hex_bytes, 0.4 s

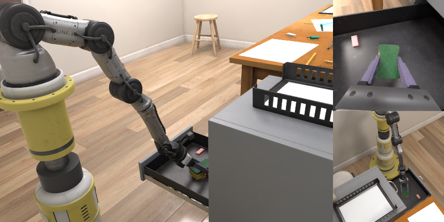R 94 773 970, 62 72 31, 44 0 -90, 47. Camera 1123, -3 46 89, 100 7 0

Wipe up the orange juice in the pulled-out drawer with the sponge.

84969485585F80679C6CC
